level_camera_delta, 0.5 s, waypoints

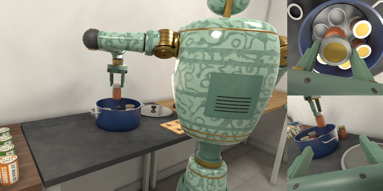R 252 285 1296, -100 1 5, 5 0 100, 90. L -146 252 1217, 0 100 0, 95 0 -30, 58. Base. Camera 479, 1 25 97, 100 -6 0

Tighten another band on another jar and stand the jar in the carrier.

R500500500500500500501 L446564485500380500490 B500500500
